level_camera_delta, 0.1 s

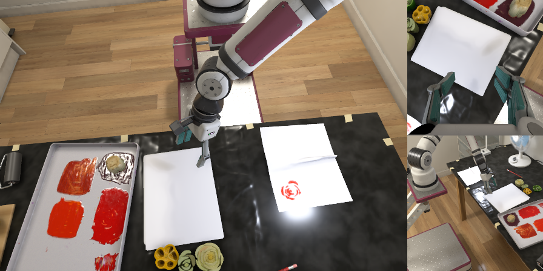R -68 566 222, -29 92 -27, -55 7 83, 82. Camera 1422, -5 90 43, 100 6 0

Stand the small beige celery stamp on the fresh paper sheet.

R443497503496492507500
